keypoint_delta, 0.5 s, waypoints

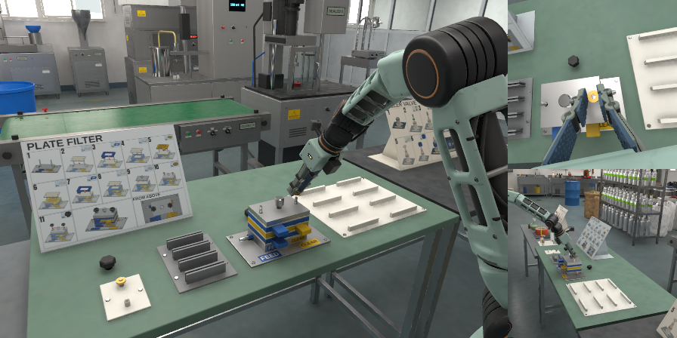R 132 427 896, -32 84 43, 81 0 59, 20. Base. Camera 577, 1 39 92, 100 -2 0

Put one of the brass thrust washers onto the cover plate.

R500518500504500503496500497 B500500500
